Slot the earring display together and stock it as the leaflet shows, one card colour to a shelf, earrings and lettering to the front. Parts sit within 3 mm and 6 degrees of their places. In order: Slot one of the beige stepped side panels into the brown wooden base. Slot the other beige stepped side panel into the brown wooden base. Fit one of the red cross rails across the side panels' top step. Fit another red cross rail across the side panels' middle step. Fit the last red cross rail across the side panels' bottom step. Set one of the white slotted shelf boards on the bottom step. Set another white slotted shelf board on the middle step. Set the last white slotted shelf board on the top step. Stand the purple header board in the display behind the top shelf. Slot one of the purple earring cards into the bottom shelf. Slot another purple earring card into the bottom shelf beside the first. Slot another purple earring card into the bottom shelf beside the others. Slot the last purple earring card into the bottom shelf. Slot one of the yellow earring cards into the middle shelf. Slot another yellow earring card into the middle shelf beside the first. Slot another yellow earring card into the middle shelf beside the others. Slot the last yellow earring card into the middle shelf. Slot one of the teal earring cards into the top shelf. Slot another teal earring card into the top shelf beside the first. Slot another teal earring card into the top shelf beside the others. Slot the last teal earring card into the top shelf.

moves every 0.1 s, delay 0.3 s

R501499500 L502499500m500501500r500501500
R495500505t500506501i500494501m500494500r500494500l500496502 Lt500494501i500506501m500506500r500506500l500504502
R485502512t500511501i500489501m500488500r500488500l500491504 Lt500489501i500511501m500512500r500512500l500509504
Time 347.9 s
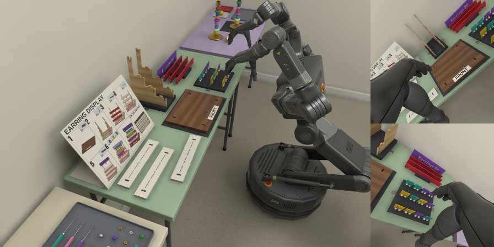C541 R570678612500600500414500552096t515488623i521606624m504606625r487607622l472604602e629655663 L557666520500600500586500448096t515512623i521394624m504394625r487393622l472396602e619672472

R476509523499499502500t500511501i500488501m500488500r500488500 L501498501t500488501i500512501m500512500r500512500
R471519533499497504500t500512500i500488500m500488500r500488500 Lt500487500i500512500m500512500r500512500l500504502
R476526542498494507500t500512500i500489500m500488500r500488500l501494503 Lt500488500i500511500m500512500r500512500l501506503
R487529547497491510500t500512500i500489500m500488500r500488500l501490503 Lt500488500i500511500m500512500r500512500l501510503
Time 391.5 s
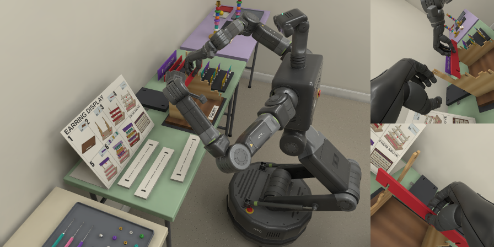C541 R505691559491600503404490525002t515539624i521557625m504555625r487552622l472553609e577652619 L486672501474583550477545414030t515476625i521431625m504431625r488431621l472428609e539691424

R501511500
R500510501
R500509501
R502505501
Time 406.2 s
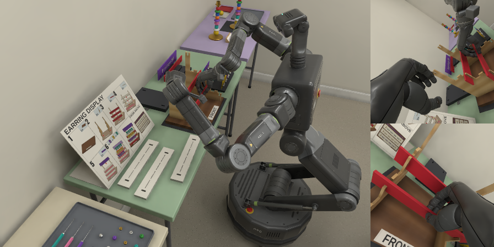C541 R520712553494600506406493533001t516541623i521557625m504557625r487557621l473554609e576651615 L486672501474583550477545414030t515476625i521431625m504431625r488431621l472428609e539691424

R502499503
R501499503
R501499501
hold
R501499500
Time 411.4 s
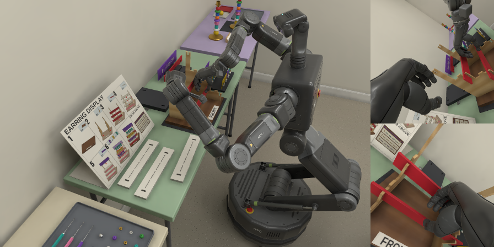C541 R517706553493600505406492532024t515527624i521566626m504566625r487567622l473569609e577650615 L486672501474583550477545414030t515476625i521431625m504431625r488431621l472428609e539691424

R467474488501499507500
R477494493
R489511497
R498516499
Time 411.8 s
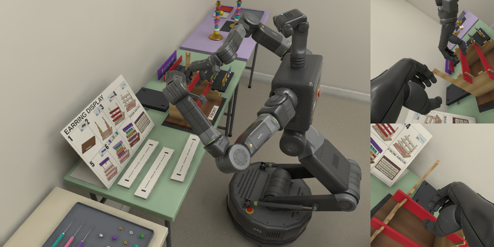C541 R505692545480597509407478528024t515527624i521566626m504566625r487567622l473569609e574648607 L486672501474583550477545414030t515476625i521431625m504431625r488431621l472428609e538692425

R500510501
hold
hold
hold
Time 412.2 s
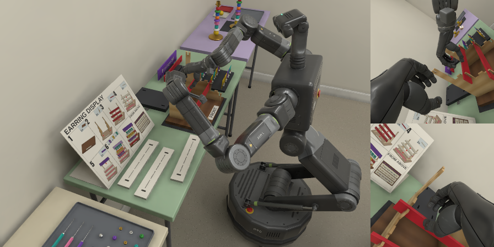C541 R500695543478597509407476528024t515527624i521566626m504566625r487567622l473569609e572650603 L486672501474583550477545414030t515476625i521431625m504431625r488431621l472428609e538692425

Rt500504500i500495500m500497500r500496500l500497500
Rt500505500i500494500m500495500r500494500l500495500
Rt500505500i500493500m500495500r500494500l500495500
Rt500505500i500493500m500495500r500494500l500495500
Rt500504500i500493500m500495500r500494500l500495500
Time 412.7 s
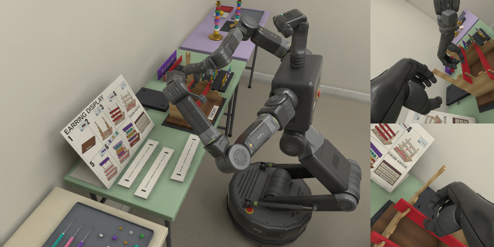C541 R500696543478597509407476528020t515529624i521564626m504565625r487565622l473567609e572651603 L486672501474583550477545414030t515476625i521431625m504431625r488431621l472428609e538692425

Rt500504500i499493499m500495500r500494500l500495500
Rt500505500i499494499m500495500r500494500l500495500
Rt500505500m500495500r500495500l500495500
Rt500505500i500498500m500495500l500495500
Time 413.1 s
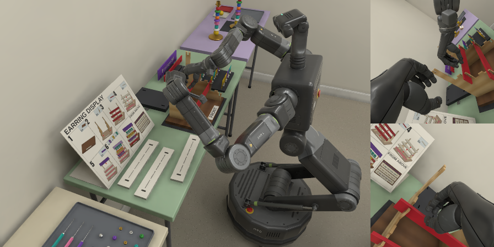C541 R500696543478597509407476528007t515535624i522555626m504558625r487557622l473561609e572651603 L486672501474583550477545414030t515476625i521431625m504431625r488431621l472428609e538692425

Rt500505500m500496500l500496500
Rt500507498i500496499m500498499
Rt502520491i499489495m501495497
Rt502520491i499488495m501495497
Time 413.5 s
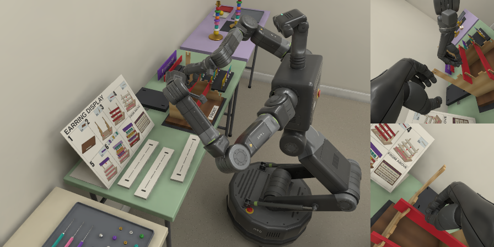C541 R500696543478597509407476528000t515539625i521551626m504552626r487551622l472554610e572650603 L486672501474583550477545414030t515476625i521431625m504431625r488431621l472428609e538692425

Rt502512496i499492497m500497499
Rt501501499i500497499m499499500
R502502500i500497499
R502506500
R502508500
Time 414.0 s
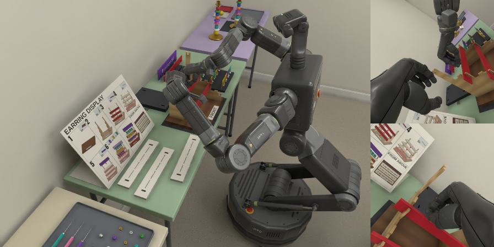C541 R500696544478597509407476528000t514544623i521552626m504550625r487551622l472553609e572650603 L486672501474583550477545414030t515476625i521431625m504431625r488431621l472428609e538692425

R501507501t500503499m501500500
R501507501501499500500e496508499
R502507501e496510501
R502504500500500500500e497508501
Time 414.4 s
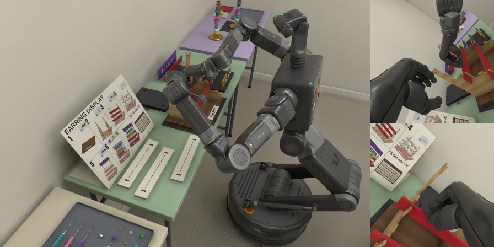C541 R500698543478597509407476528000t515542623i522551626m504550625r487551622l472553609e572651603 L486672501474583550477545414030t515476625i521431625m504431625r488431621l472428609e538692425

hold
hold
hold
hold
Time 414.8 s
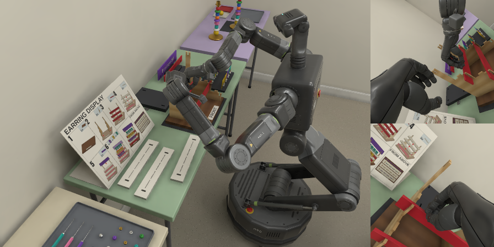C541 R500700544477597509407476528000t514542623i522551626m504550624r487551622l472553609e571654604 L486672501474583550477545414030t515476625i521431625m504431625r488431621l472428609e539691424

R502496500t501502500i500499500m500501501r500501500l500501500
R502489501t500497500i500504500m500505501r500505500l500505500
R502475502t500492501i500509500m500509501r500508500l500509500
R504464505t500491500i500510500m500509500r500508499
R511457515500500501500t501494501i500510500r500506500l500506500
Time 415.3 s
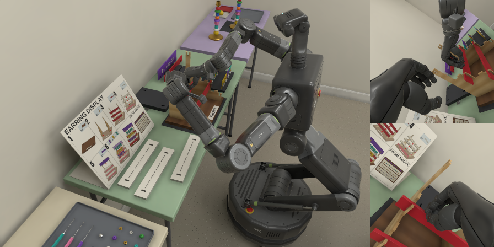C541 R500700544477597509407476528000t514542623i522551626m504550624r487551622l472553609e571654604 L486672501474583550477545414030t515476625i521431625m504431625r488431621l472428609e539691424

R519458526i500503499
R527471539501500502500
R531489547501500502500
R532504552501500502500
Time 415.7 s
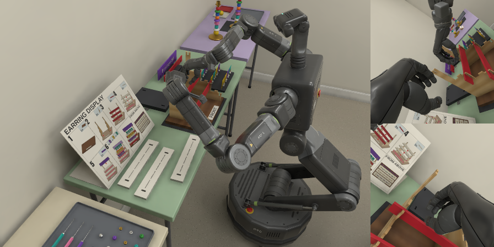C541 R501688546477597509407476528012t515533624i522561626m504560625r487560621l472562609e574648605 L486672501474583550477545414030t515476625i521431625m504431625r488431621l472428609e539691424

R529510553501500502500
R522515554501500502500
R515518555
R507521556501501501500
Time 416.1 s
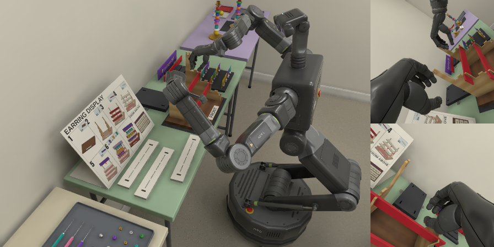C541 R512682563474596510408473527013t515533625i521561625m504560625r487561622l472563609e583645623 L486672501474583550477545414030t515476625i521431625m504431625r488431621l472428609e539691424

R499522556501501502500
R491523553501500502500
R484524551
R479525549501500501500
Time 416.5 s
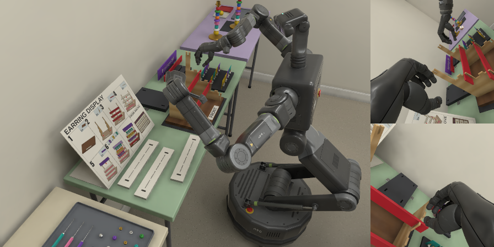C541 R518689585472595511409470527013t515533625i521561625m504560625r487561622l472563609e595651641 L486672501474583550477545414030t515476625i521431625m504431625r488431621l472428609e539691424

R475524548501500502500
R474525548
R474525548500501502500
R474525548500501502500
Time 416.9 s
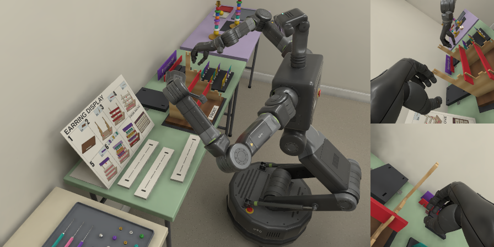C541 R512699605471595512409468527013t515533625i521561625m504560625r487561622l472563609e603661651 L486672501474583550477545414030t515476625i521431625m504431625r488431621l472428609e539691424

R474524548501500503500
R474524548
R474525547501500502500
R473525547
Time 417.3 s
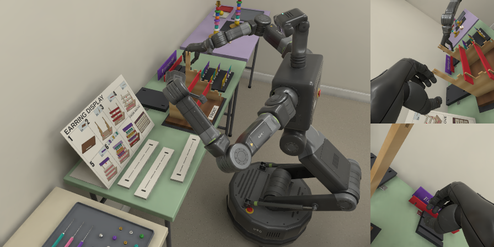C541 R502708621469594513410467527013t515533625i521561625m504560625r487561622l472563609e605670655 L486672501474583550477545414030t515476625i521431625m504431625r488431621l472428609e539691424

R474525546500500502500
R474525545500500503500
R477525542
R484525528501501502500
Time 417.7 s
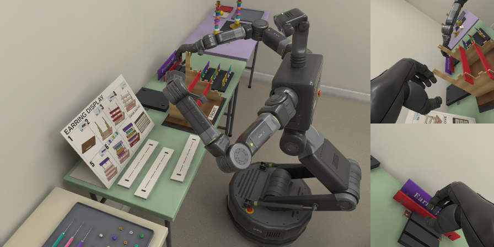C541 R490719643467593514410465527013t515533625i521561625m504560625r487561622l472563609e603677655 L486672501474583550477545414030t515476625i521431625m504431625r488431621l472428609e539691424

R493524514
R498518502
R500510500
hold
